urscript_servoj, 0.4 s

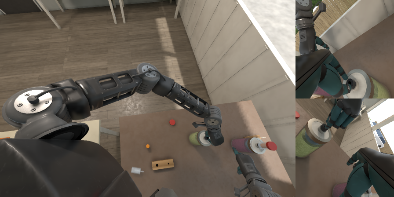R joints 19 65 -45 103 54 -32 -22, 520 -332 218, 27 -21 -94, 64 77 1, 72, tips 15 -12 123, 15 106 123, 7 43 74, -10 41 66. L joints 66 4 -96 66 94 -40 -54, 490 -161 215, 16 -5 -99, 23 97 -1, 3, tips 15 -33 124, 16 -60 125, 6 -43 74, -10 -40 66. Torso joints 583. Base. Head 52 69. Camera 195 44 922, 22 28 -93, 78 -62 0
servoj([0.3368, 1.1329, -0.7889, 1.8028, 0.9453, -0.5655, -0.3760]) # right
rq_move(64) # right
set_thumb([0.015, -0.012, 0.123]) # right
set_index([0.015, 0.106, 0.123]) # right
set_middle([0.007, 0.043, 0.074]) # right
set_ring([-0.010, 0.041, 0.066]) # right
servoj([1.1437, 0.0710, -1.6789, 1.1487, 1.6477, -0.6962, -0.9508]) # left
rq_move(246) # left
set_thumb([0.015, -0.033, 0.124]) # left
set_index([0.016, -0.060, 0.125]) # left
set_middle([0.006, -0.043, 0.074]) # left
set_ring([-0.010, -0.040, 0.066]) # left
set_torso([0.583])
set_base([0.000, 0.000, 0.0000])
set_head([0.9011, 1.2016])

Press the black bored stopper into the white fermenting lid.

set_thumb([0.016, -0.012, 0.123]) # right
set_ring([-0.010, 0.041, 0.065]) # right
servoj([1.1513, 0.0705, -1.6848, 1.1564, 1.6366, -0.6966, -0.9340]) # left
rq_move(255) # left
set_thumb([0.015, -0.034, 0.124]) # left
set_index([0.016, -0.058, 0.125]) # left
set_ring([-0.010, -0.040, 0.065]) # left
set_base([0.000, 0.000, -0.0001])
